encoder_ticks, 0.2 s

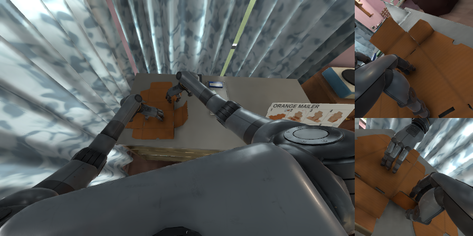R joints 37 16 -26 53 66 -65 -68, 614 -114 833, 0 1 -100, 22 98 0, 29, tips 17 24 124, 26 69 125, 6 70 125, -15 70 121. L joints 28 15 -33 66 66 -69 -85, 523 47 796, 8 -5 -100, 23 97 -3, 94, tips 17 10 123, 28 -100 126, 6 -101 124, -18 -102 121. Torso joints 793. Base. Head -14 62. Camera 107 -16 1529, 46 -11 -88, -24 -97 0
2475,2233,1757,2651,2794,1307,1272,29,17,24,124,26,69,125,6,70,125,-15,70,121,2367,2215,1668,2794,2802,1260,1083,94,17,10,123,28,-100,126,6,-101,124,-18,-102,121,793,0,0,2048,1888,2753

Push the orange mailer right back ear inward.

2488,2227,1757,2624,2800,1310,1261,26,17,27,124,26,66,125,6,67,125,-15,67,121,2379,2204,1667,2744,2813,1270,1056,79,16,5,124,28,-99,126,6,-101,125,-18,-102,121,792,0,0,2048,1888,2753
